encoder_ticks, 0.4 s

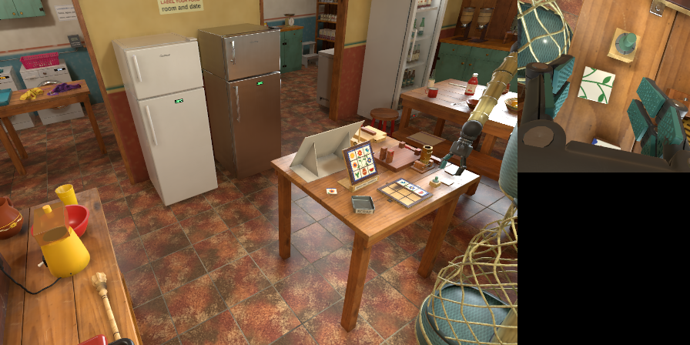R joints 111 50 25 139 49 26 16, 427 -168 81, 4 39 -92, 100 -10 0, 76. Torso joints 834. Base. Camera -76 1477 1001, 68 -51 -53, -62 -78 -5
3311,2612,2328,3628,2607,2347,2234,76,834,0,0,2048

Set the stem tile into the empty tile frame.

3303,2611,2332,3626,2601,2349,2236,70,834,0,0,2048
